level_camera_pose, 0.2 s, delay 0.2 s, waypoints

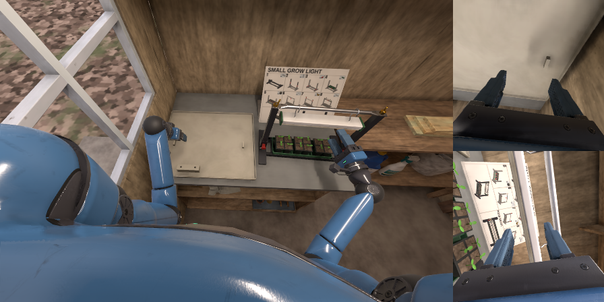R 437 553 394, -15 0 99, 0 -100 0, 54. L -242 674 477, 5 91 42, -99 1 11, 75. Base. Camera 792, 0 86 51, 100 0 0
R609638348485500599500400500054 L440669369505591542401501511075 B500500500

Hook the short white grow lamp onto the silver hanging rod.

R612638333484500599500400500054
